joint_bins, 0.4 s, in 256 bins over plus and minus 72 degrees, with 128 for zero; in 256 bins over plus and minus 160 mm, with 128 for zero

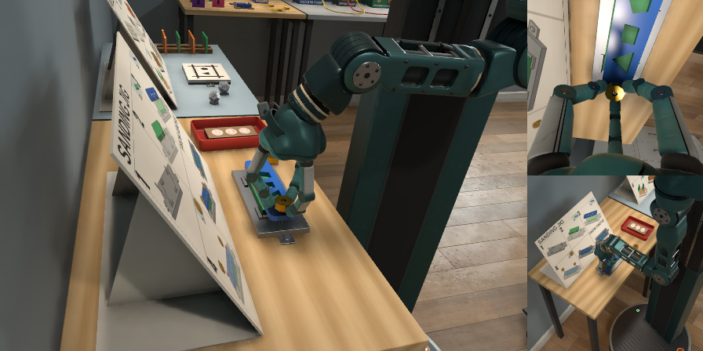R joints 79 -12 105 -11 -54 -163, 119 -296 56, 0 -1 -100, 6 100 -1, 27, tips 0 -23 151, 18 10 152, -19 11 151. Torso joints 835. Base. Camera 673 -388 432, -86 8 -51, 5 100 9

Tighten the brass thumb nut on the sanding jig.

116 133 124 94 106 188 12 128 144 119 109 117 112 146 117 112 128 128 128 128
